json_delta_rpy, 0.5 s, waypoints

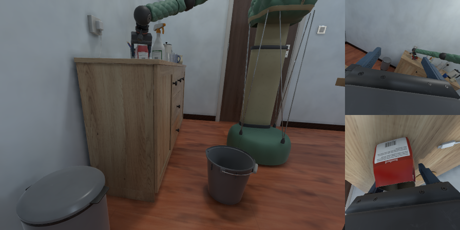R 534 -947 838, -47 -25 -85, 47 -88 0, 83. L 777 92 1356, 23 -97 -7, -95 -24 18, 110. Camera 1500 -587 767, -94 -15 -29, -17 99 3

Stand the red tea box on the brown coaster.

{"right": {"position": {"x": -0.3, "y": 0.3, "z": -0.4}, "rotation": {"roll": -0.1, "pitch": 0.0, "yaw": 0.0}, "grip": 0.69}, "left": {"position": {"x": 0.2, "y": -0.1, "z": -0.1}, "rotation": {"roll": -0.1, "pitch": -0.1, "yaw": 0.0}}}
